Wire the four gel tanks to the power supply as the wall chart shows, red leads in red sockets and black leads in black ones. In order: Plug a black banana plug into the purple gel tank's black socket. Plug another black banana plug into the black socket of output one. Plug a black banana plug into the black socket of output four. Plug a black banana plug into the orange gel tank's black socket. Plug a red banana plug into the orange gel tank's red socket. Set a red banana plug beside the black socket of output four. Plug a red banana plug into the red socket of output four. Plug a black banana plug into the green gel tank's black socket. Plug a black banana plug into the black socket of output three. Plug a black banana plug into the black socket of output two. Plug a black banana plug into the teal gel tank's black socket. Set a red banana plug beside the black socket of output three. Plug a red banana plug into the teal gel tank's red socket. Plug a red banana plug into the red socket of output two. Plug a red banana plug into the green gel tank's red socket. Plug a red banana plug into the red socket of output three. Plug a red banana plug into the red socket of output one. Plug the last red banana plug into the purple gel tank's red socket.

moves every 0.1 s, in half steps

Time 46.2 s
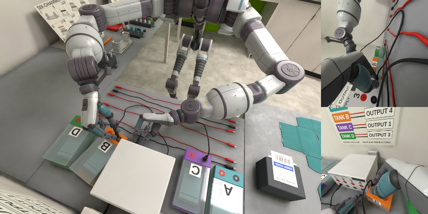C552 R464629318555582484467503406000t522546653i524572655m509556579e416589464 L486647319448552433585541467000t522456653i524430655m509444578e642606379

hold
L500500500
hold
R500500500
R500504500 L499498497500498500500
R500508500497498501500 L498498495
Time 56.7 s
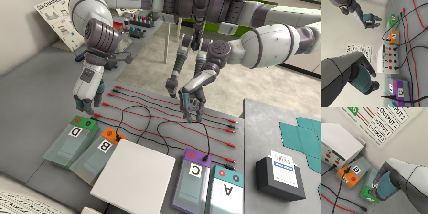C552 R443615338479598504466496406005t521540653i524576655m508554593e417563466 L541609324516561422590523536005t521460653i524423655m508446593e667555389

R485516533510502535500 L588482457503462488500e508478510
R487522534510502535500 L590490453503462488500e506486507
R487524534513500535500 L592498450503460488500e500486504
R486528535513500535500 L591510447503462488500e497494501
R486532535513502535500 L584532451502464490500e494508495
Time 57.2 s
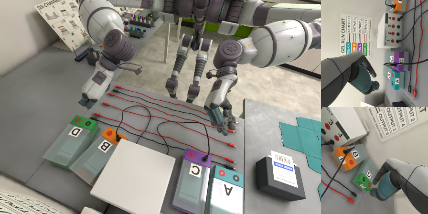C552 R438620348449585513466494406005t521540653i524576655m508554593e418559465 L567607312547560435574514566005t521460653i524423655m508446593e670552392

R487534534513502535500 L576552456502466490500e490520489
R488542530513502535500 L556578464502468490500e471528478
R488550525511502534500 L534594474502470492500e456530471
R492558518510502531500 L516596485501480494500e462536473
R494562513510500527500e520516465 L505588494502490496500e470536479
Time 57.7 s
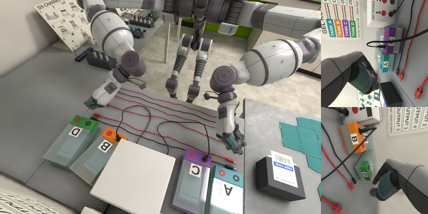C552 R434629355427565521467493406005t521540653i524576655m508554593e422561459 L581625305565558451556508583005t521460653i524423655m508446593e663559387

R498554508506500516500e514518475 L502568496
R502540505e507518485 L501548498
R500526504 L501528503
L499510502
hold
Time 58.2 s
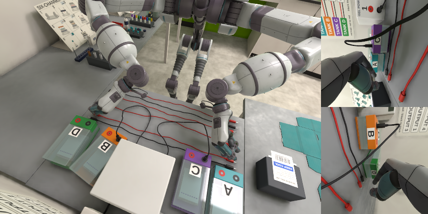C552 R433640357421557523467493406005t521540653i524576655m508554593e423564456 L582639305567557453553507584005t521460653i524423655m508446593e661564384

hold
R500520500 L500520500500496500500
R498540499 L498542499500492500500
R496552498e506522487 L496554498500490500500
R496548498500502500500 L496548498500492500500
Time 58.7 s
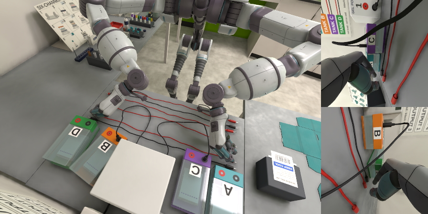C552 R433645357422557523467493406005t521540653i524576655m508554593e424568454 L582645305569558456550507586005t521460653i524423655m508446593e657568382

R499538502 L500538500e484516492
R501526503 L500526500500498500500e489510495
R501518503 L500518500e493508497
R499516502 L500516500e496504498
Le500500500
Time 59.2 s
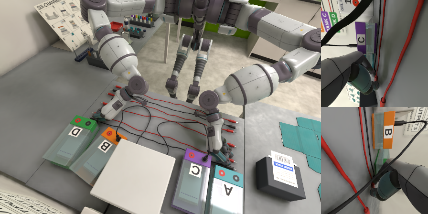C552 R432654357422557524466493406005t521540653i524576655m508554593e425571453 L581653305570558458547507588005t521460653i524423655m508446593e654571381

hold
R500504500t502499500
Lt502501501
hold
Rt503499500
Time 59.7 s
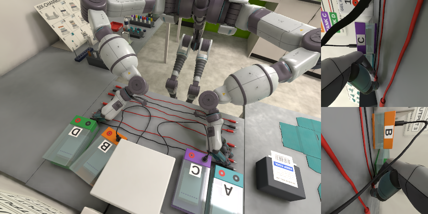C552 R432654357422557524466493406005t520540653i524576655m508554593e425572453 L581653305570558458547507588005t520460653i524423655m508446593e654572381

hold
Lt503501500
Rt504499501 L500500500
hold
R500506500
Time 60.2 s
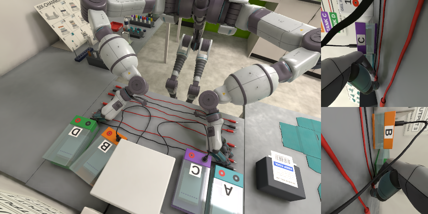C552 R432654357422557524466493406005t520540653i524576655m508554593e425572453 L581653305570558458547507588005t521460653i524423655m508446593e654571381

Rt505498501
Lt503501501
L500502500
hold
Rt506498500 Lt502502500
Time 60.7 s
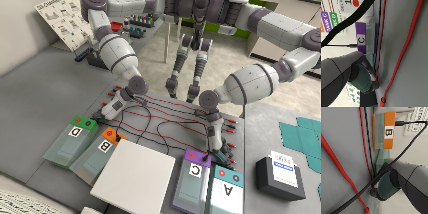C552 R432654357422557524466493406005t520540653i524576655m508554593e425572452 L581653305570558458547507588005t521460653i524423655m508446593e654571381

R498504499501500498500
R498502499505500498500
R500502500505500498500t506498501
R500502500t506498501
hold
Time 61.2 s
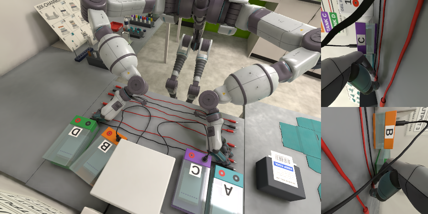C552 R432654357422557526466496406005t522540653i524576655m508554593e425571453 L581653305570558458547506588006t521461653i524423655m508446593e654571381

Lt502502501
hold
Rt504498501
hold
Rt502500500i500499500 Lt502499500i500501500
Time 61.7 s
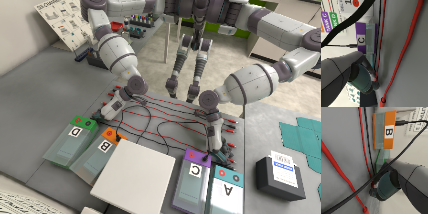C552 R432654357422557526466496406005t522540653i524576655m508554593e425571453 L581653305570558458547506588006t521461653i524423655m508446593e654571381

Rt500504500i501495500 Lt500495500i500504500
Rt499505500 Lt500494500i500504500
Ri501495500 Lt500494500i500505500
Rt500505500i501494500 Lt501494500i501505500
Rt500503499i500496499 Lt501494498i501506498m500500499
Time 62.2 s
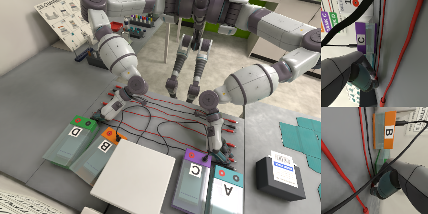C552 R432654357422557525466496406000t521543654i524573656m508554593e425571453 L581653305570558458547507588000t521456654i524427656m508446593e654571381

Rt501510496i501490496m500500497 Lt502488495i502512495m500500496
Rt502517494i503483493m500499496 Lt502486495i502514495
Rt502518494i503481493m500500496 Lt501491497i501508497m500500496
Rm500500496 Lt501493498i501506498m500500496
Rm500500496 Lm500500496
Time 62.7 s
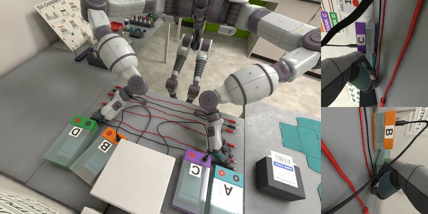C552 R432654357422557525466496406000t521546653i524571655m509554588e425571453 L581653305570558458547507588000t521455653i524428654m508445587e654572381

Rm500500496 Lt502492498m500500496
Rm500500496
Li501507498m500500496
Rt503517494m500500496 L500502500
L500504500m500500496
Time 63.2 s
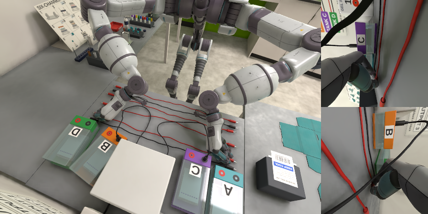C552 R432654357422557525466496406000t521546653i524571655m509554582e425571453 L581653305570558458547507588000t521455653i524428654m508445582e654572381

hold
Rm500501498 Lt502490497i502509497m500499498
L501506498t502489496i502511496
Lt502487496i502513496
Lt502485495i502514495
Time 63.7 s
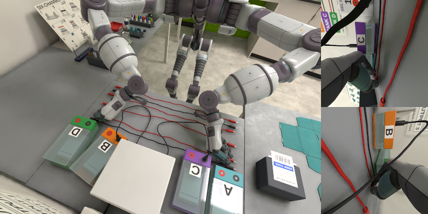C552 R432654357422557525466496406000t521546653i524571655m509555579e425571453 L581653305570558458547507588000t521455653i524428654m508444579e654572381

Lt503483494i503516494
Lt503482494
hold
L500504500i503516494
R501498498 L500500500
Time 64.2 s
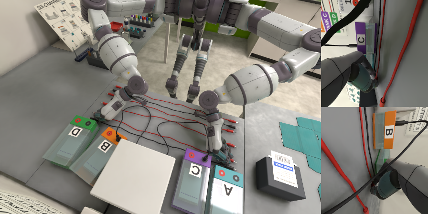C552 R432654357422557525466496406000t521546653i524571655m509555579e425571453 L581653305570557458547507588000t520454653i524428654m508444579e654572381

R501494498 L497496501
R503486499t503514495i503483494 L497490501
R503482499t502509497i502489496m500501499 L497484501t503488496i501512496
R503486499t502506498i502492497 L497486501t503493498i500506498
Ri501492497
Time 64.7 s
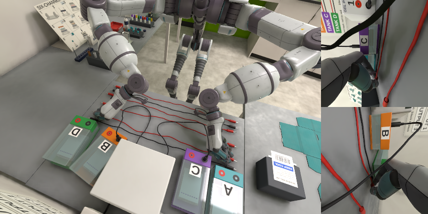C552 R433651357422557525466496406000t522544653i525571655m509556578e425570453 L581651305570558458547507588000t521455653i524428654m508444579e654571381

Rt502508498
hold
hold
R503486503 L500484504
R506470507e499494502 L501470512e506480505
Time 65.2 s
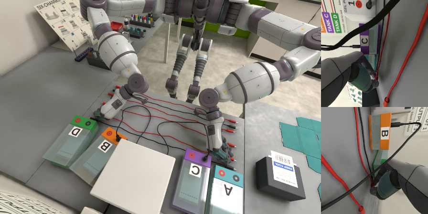C552 R433650357422557526466496406000t522544653i524571655m509556578e425570453 L581650305570558458547506588000t521455653i524428654m508444579e655570381

R510458520e494472513 L505460522e514474509
R516458532 L508458535e520478509
R518462537 L509462542e523478513
R518470542t501508498m500500501 L510472544
R518478542t501510497i501491497 L511478543t501491497i501509497
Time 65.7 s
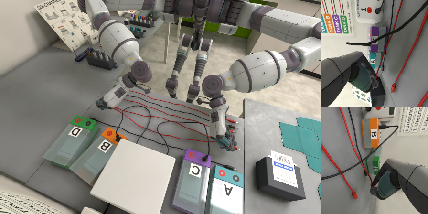C552 R437640365422557525467496406000t522544653i524571655m509556578e422563458 L583640315570558458547507588000t521455653i524428654m508444579e660564384

R518482542t501512496i502489496 L513480543t502489497i502511497
R518482542t501514496i502487496 L515482544t502487496i502513496
R517484545t502512497i502489497 L514486546t502485495i502514495e517486510
R517488545t502510497i502490497e492486516 L514486546t503483494i503516494
R516490542t502511497i502488496 L515486544t502485495i502514495
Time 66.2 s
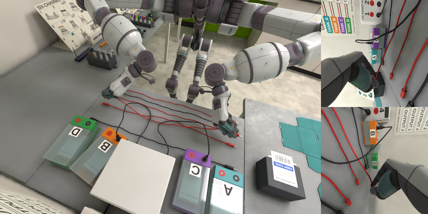C552 R442635377422558525467496406000t522545653i525571655m509556579e418561464 L586635327570558458548507588000t521455653i524429654m508444579e666561388

R518486542t502513496i502486495 L513488543t503483494i503515494
R519492544t501511497i501488496 L514494546t502485495i502513495
R517492543t501509497i501490497 L515492544t502487496i502512496
R516492542t502511496i502488496e494494513 L515492544t502493498i501506498m500500499
R517492543t502510497i502490497e496490514 L512492545i501506498e513490506
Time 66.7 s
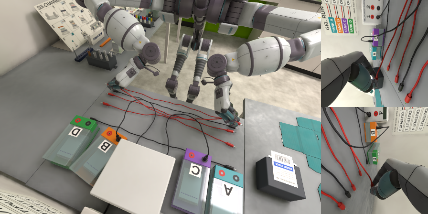C552 R447633389422557525467496406000t522545653i524571655m509556579e416559468 L590632339570558458548507588000t521455653i524428654m508444579e672561390

R519492544t501508498i501492497e495494511 L514492546
R519492544e496496509 L514492546t502491497i501509497
R518492542e496494509 L510492544t502492498i501508498m500500501
R518486533 L505486537t501492498
R517480521t501510497i501490497 L497480530
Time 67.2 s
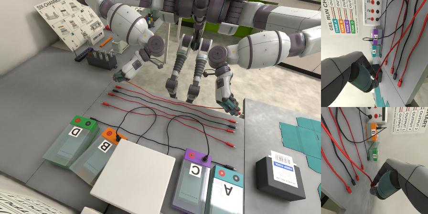C552 R452630400422557525467496406000t522544653i524571655m509556579e415558471 L593630352570558458548507588000t521455653i524428655m508444579e675560392

R516472499t501508498i501492498 L480472515t501493498i501507498
R515470478 L462470502
R506474468499500493500 L451474493500504500500
R499482464497500488500 L448482489499508502500e465484486
R495486467495500487500t501509497i501491497 L451484491498512504500e473484492
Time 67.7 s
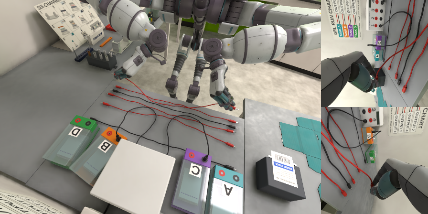C552 R455624396424560525466496406000t522544653i524571655m509556579e416555470 L585624352569558456549507587000t521455653i524428655m508444579e667556389

R495488469494500484500t501508497i501492497 L455486492498516504500e486490496
R495490469495500482500 L458490491498518504500t502492498i501508498e490494498
R494490471495500482500 L460492490497518505500e494496499
R494492471492498483500 L460492490499518506500i501507498
R492492470493498481500 L462494491499518506500i501508497
